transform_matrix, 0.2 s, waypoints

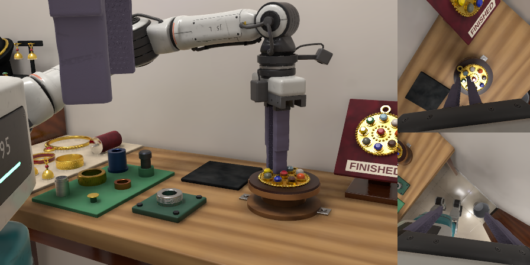R 309 -208 303, 0 0 -100, 0 -100 0, 128. L 533 268 68, 0 0 -100, 21 -98 0, 18. Base. Camera 357 -511 331, 4 97 -24, 100 -5 -3
right matrix: 1.000 -0.001 0.001 0.309 -0.001 -1.000 0.001 -0.208 0.001 -0.001 -1.000 0.303; gripper: 0.128
left matrix: 0.978 0.211 0.005 0.533 0.211 -0.978 0.002 0.268 0.005 -0.001 -1.000 0.068; gripper: 0.018
base: 0.000 0.000 0.000

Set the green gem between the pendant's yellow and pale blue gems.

right matrix: 1.000 -0.001 0.000 0.309 -0.001 -1.000 0.001 -0.208 0.000 -0.001 -1.000 0.303
left matrix: 0.978 0.210 0.005 0.533 0.210 -0.978 0.001 0.268 0.005 0.000 -1.000 0.075; gripper: 0.027
